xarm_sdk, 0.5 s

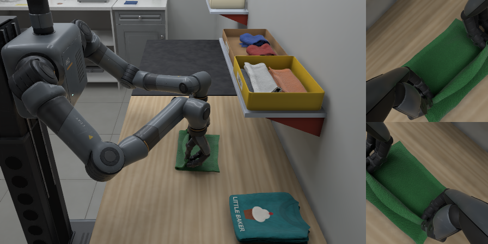R 512 -76 36, -58 4 -81, 81 4 -58, 0, tips 18 44 121, 24 58 125, 6 57 125, -13 51 121. L 526 112 34, -60 5 -80, -78 17 60, 0, tips 18 -45 121, 24 -58 125, 6 -56 124, -13 -51 121. Base. Camera 477 -1061 782, 1 86 -51, 100 -1 0
right.set_servo_cartesian([512.3, -76.2, 36.3, -144.4, -3.2, 90.5])
right.set_gripper_position(0)
right.move_thumb(17.5, 43.6, 121.3)
right.move_index(24.5, 57.9, 125.1)
right.move_middle(5.6, 57.4, 124.5)
right.move_ring(-12.9, 50.5, 121.0)
left.set_servo_cartesian([526.2, 111.6, 34.0, 143.4, -3.5, -99.9])
left.set_gripper_position(0)
left.move_thumb(17.7, -44.8, 120.9)
left.move_index(24.5, -58.0, 124.7)
left.move_middle(5.6, -55.9, 123.9)
left.move_ring(-12.9, -51.0, 120.6)
base.move(0.0, 0.0, 0.0)

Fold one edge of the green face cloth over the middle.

right.set_servo_cartesian([504.9, -75.6, 37.6, -144.5, -3.2, 90.2])
right.move_thumb(21.6, 72.9, 105.0)
right.move_index(22.5, 35.7, 114.6)
right.move_middle(5.6, 46.1, 119.3)
right.move_ring(-13.0, 50.3, 121.0)
left.set_servo_cartesian([525.3, 111.6, 36.1, 143.6, -3.6, -99.9])
left.move_thumb(21.8, -73.5, 104.7)
left.move_index(22.5, -36.6, 114.8)
left.move_middle(5.6, -46.1, 118.8)
left.move_ring(-13.1, -51.4, 120.6)
